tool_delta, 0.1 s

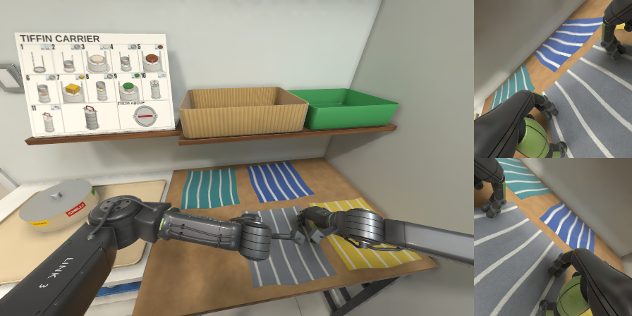R 243 521 306, 0 100 2, -26 -2 97, 46, tips 14 16 124, 24 77 125, 7 77 125, -10 40 66, -21 39 59. L 50 522 283, -1 100 1, 0 1 -100, 45, tips 15 -16 125, 24 -77 126, 7 -77 125, -10 -40 66, -21 -39 59. Base. Head -9 34. Camera 1325, 0 57 82, 100 0 0

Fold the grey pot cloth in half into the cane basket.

R500500505500500500501t500500500i500499500m500500500r500500500l500500500 L500499505500500500499t500500500i500501500m500500500r500500500l500500500 B500500500
